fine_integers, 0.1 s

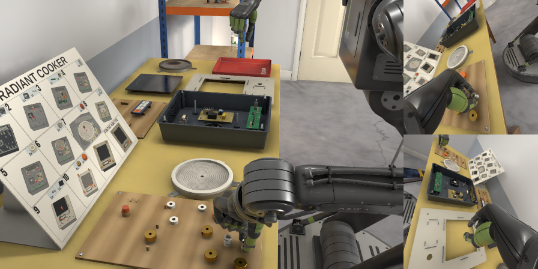R 382 -321 196, 1 1 -100, 53 85 1, 6, tips 15 32 125, 16 61 125, 6 43 74, -10 41 66, -22 39 59. L 309 465 25, 1 0 -100, -40 92 -1, 4, tips 15 -32 125, 16 -58 126, 6 -43 74, -10 -40 66, -22 -39 59. Base. Camera 293 965 506, 16 -87 -47, -98 -18 0
38228,-32132,19603,8652,30133,139,571,1483,3167,12462,1554,6135,12541,644,4342,7439,-993,4050,6605,-2159,3925,5948,30934,46488,2470,-6365,30628,-75,422,1468,-3158,12477,1590,-5824,12643,615,-4336,7413,-1006,-3997,6576,-2158,-3937,5925,0,0,0

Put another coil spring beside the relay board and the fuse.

38228,-32102,19611,8652,30135,142,584,1501,3188,12436,1544,6172,12545,642,4332,7437,-998,4048,6614,-2137,3928,5955,30936,46463,2697,-6362,30631,-71,0,1574,-4212,12200,1689,-4923,12287,615,-4336,7113,-1006,-3997,6276,-2058,-3937,5625,4,0,0
